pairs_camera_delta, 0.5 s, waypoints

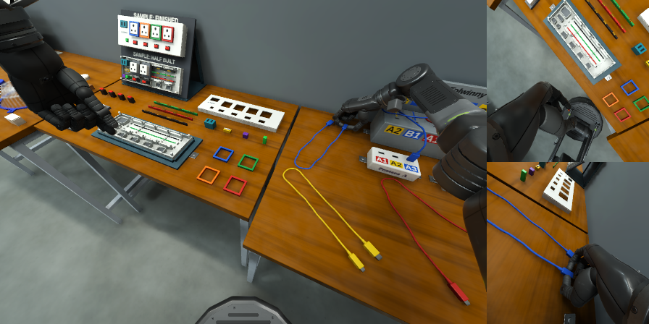R 366 -123 655, 1 65 76, -78 -48 41, 2, tips 18 34 106, 19 58 107, 7 44 69, -10 40 61, -21 39 55. L -249 -68 334, 64 69 35, 64 -23 -73, 10, tips 15 -29 124, 15 -64 125, 6 -44 75, -10 -40 66, -22 -39 60. Base. Head 0 36. Camera 424, 0 -64 -76

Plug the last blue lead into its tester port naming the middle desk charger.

R: position x=-32 y=-27 z=-55 rotation rx=-0.5 ry=+0.8 rz=+6.6 grip=-2 thumb thumb_x=+1 thumb_y=+10 thumb_z=-5 index index_x=+1 index_y=-10 index_z=-5 middle middle_x=+0 middle_y=+1 middle_z=-5 ring ring_x=+0 ring_y=+0 ring_z=-3 little little_x=+0 little_y=+0 little_z=-3 | L: position x=+6 y=+0 z=+0 grip=+1 thumb thumb_x=+0 thumb_y=+0 thumb_z=+0 index index_x=+0 index_y=+0 index_z=+0 middle middle_x=+0 middle_y=+0 middle_z=-1 ring ring_x=+0 ring_y=+0 ring_z=+0 little little_x=+0 little_y=+0 little_z=+0 | base forward=+0 left=+0 turn_left=+0.0 | head pan=-0.2 tilt=+0.0
